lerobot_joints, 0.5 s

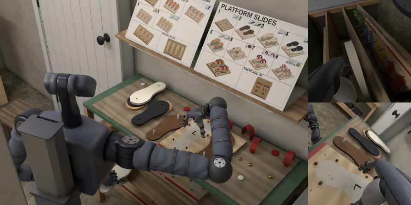R joints 76 87 -66 108 119 -71 -49, 437 -363 873, 5 1 -100, 41 91 3, 91, tips 15 -6 124, 24 100 126, 6 101 126, -10 41 66, -21 40 59. L joints -13 30 -48 103 -140 3 76, 343 22 503, 87 -19 -46, 21 98 0, 47, tips 15 -4 125, 16 -86 126, 7 -45 62, -10 -43 56, -22 -42 51. Torso joints 511. Base. Camera -837 -717 1991, 74 32 -59, 39 -92 -1
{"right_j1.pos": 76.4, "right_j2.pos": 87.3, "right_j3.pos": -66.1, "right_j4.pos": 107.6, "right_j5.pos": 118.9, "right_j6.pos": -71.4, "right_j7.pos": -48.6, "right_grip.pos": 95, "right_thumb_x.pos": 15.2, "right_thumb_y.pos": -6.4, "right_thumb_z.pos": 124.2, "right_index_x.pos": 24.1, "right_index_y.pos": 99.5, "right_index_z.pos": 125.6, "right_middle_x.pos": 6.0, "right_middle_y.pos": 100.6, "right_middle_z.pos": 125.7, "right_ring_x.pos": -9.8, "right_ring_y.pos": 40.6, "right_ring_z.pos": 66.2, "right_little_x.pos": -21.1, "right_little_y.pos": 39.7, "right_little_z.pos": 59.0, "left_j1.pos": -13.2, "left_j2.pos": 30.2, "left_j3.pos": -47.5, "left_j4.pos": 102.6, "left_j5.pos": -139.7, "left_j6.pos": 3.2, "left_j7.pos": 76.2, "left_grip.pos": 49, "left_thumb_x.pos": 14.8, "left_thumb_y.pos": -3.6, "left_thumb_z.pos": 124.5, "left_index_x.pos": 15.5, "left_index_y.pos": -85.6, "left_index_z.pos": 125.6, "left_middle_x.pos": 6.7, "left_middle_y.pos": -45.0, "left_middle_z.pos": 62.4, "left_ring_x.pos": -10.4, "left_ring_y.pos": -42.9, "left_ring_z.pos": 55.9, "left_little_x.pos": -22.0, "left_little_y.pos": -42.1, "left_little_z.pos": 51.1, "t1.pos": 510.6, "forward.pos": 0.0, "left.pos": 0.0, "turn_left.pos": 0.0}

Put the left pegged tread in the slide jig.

{"right_j1.pos": 86.1, "right_j2.pos": 71.5, "right_j3.pos": -74.4, "right_j4.pos": 112.0, "right_j5.pos": 107.7, "right_j6.pos": -66.7, "right_j7.pos": -24.8, "right_grip.pos": 95, "right_thumb_x.pos": 15.2, "right_thumb_y.pos": -7.4, "right_thumb_z.pos": 124.3, "right_index_x.pos": 24.0, "right_index_y.pos": 100.1, "right_index_z.pos": 125.3, "right_middle_x.pos": 6.0, "right_middle_y.pos": 100.4, "right_middle_z.pos": 125.7, "right_ring_x.pos": -9.9, "right_ring_y.pos": 40.6, "right_ring_z.pos": 65.9, "right_little_x.pos": -21.2, "right_little_y.pos": 38.7, "right_little_z.pos": 59.9, "left_j1.pos": -13.0, "left_j2.pos": 30.4, "left_j3.pos": -47.7, "left_j4.pos": 102.6, "left_j5.pos": -142.0, "left_j6.pos": 3.1, "left_j7.pos": 78.6, "left_grip.pos": 34, "left_thumb_x.pos": 16.1, "left_thumb_y.pos": -14.4, "left_thumb_z.pos": 124.9, "left_index_x.pos": 16.0, "left_index_y.pos": -75.1, "left_index_z.pos": 125.5, "left_middle_x.pos": 6.7, "left_middle_y.pos": -45.0, "left_middle_z.pos": 62.4, "left_ring_x.pos": -10.2, "left_ring_y.pos": -42.4, "left_ring_z.pos": 55.9, "left_little_x.pos": -21.5, "left_little_y.pos": -41.7, "left_little_z.pos": 51.1, "t1.pos": 510.5, "forward.pos": 0.0, "left.pos": 0.0, "turn_left.pos": 0.0}
